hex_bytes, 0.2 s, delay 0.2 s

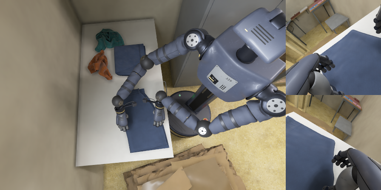R -135 1143 192, 13 99 1, 3 0 -100, 64, tips 15 7 125, 21 86 126, 4 87 125, -12 87 122, -28 90 109. L 60 1144 221, -12 99 0, -3 0 100, 65, tips 15 -7 125, 21 -87 125, 4 -87 125, -12 -88 121, -28 -89 109. Base. Camera 2025, -2 94 33, 100 2 0

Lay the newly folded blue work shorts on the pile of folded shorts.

7FC8068838008008005408008008008008008008008008008008008008008008007F87FE815800800800531800800800800800800800800800800800800800800800800800800
